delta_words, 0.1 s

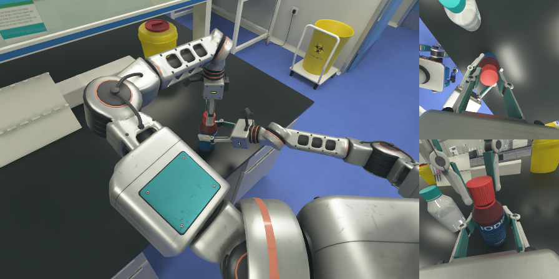R 37 668 595, -86 35 36, 39 0 92, 69. L 40 588 594, 0 100 0, -6 0 100, 42. Camera 769, 5 77 63, 100 -7 0

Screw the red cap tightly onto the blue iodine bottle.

R right 0 tipaway 0 close 10 L down 3 cw 37 close 10
